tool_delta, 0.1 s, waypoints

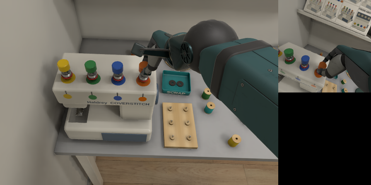R 29 393 354, -37 93 7, 11 -3 99, 12, tips 14 28 124, 15 66 125, 7 44 63. Base. Camera 687, 3 82 57, 100 -4 0

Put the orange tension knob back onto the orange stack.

R499500499499502502505t500495500i500505500m500500500 B500500500
